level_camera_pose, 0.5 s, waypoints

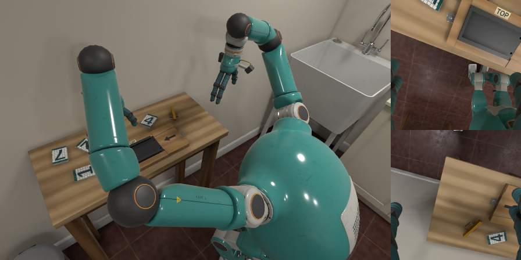R 152 500 709, 0 100 0, -56 0 -83, 126, tips 0 -75 146, 12 74 147, -12 74 147. L -191 501 446, 0 100 0, 56 0 83, 126, tips 0 75 145, 12 -74 147, -12 -74 147. Base. Camera 715, 6 71 70, 100 -8 0
R538625427500600500444500417126t500500500i500500500m500500500 L452625362500600500556500583126t500500500i500500500m500500500 B500500500

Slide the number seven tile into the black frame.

B541569443
